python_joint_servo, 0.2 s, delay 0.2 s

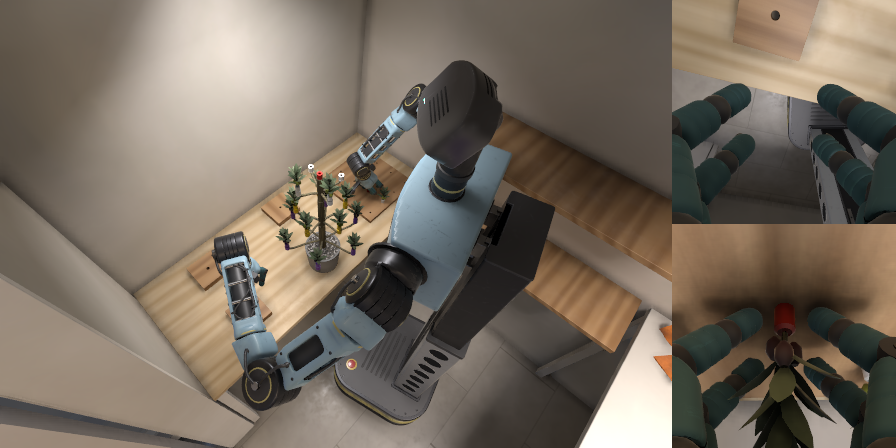R joints 64 49 -122 81 60 -60 68, 368 -415 39, -10 -41 -91, 97 -25 0, 26, tips 19 -20 131, 19 22 131, -19 21 131, -19 -21 131. L joints 31 49 -40 110 56 -100 132, 430 244 244, 0 0 -100, 0 -100 0, 39, tips 19 28 131, 19 -28 131, -19 -28 131, -19 28 131. Torso joints 817. Base. Camera 16 495 1201, 27 -49 -83, -87 -50 1
right.servo_j([1.120, 0.863, -2.130, 1.406, 1.049, -1.042, 1.194])
right.gripper.move(0.026)
right.move_thumb(0.019, -0.020, 0.131)
right.move_index(0.019, 0.022, 0.131)
right.move_middle(-0.019, 0.021, 0.131)
right.move_ring(-0.019, -0.021, 0.131)
left.servo_j([0.534, 0.847, -0.699, 1.926, 0.986, -1.745, 2.306])
left.gripper.move(0.039)
left.move_thumb(0.019, 0.028, 0.131)
left.move_index(0.019, -0.028, 0.131)
left.move_middle(-0.019, -0.028, 0.131)
left.move_ring(-0.019, 0.028, 0.131)
torso.move(0.817)
base.move(0.000, 0.000, 0.000)

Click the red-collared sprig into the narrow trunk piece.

right.gripper.move(0.012)
right.move_thumb(0.019, -0.012, 0.131)
right.move_index(0.019, 0.015, 0.131)
right.move_middle(-0.019, 0.013, 0.131)
right.move_ring(-0.019, -0.014, 0.131)
left.move_index(0.019, -0.028, 0.132)
left.move_middle(-0.019, -0.028, 0.132)
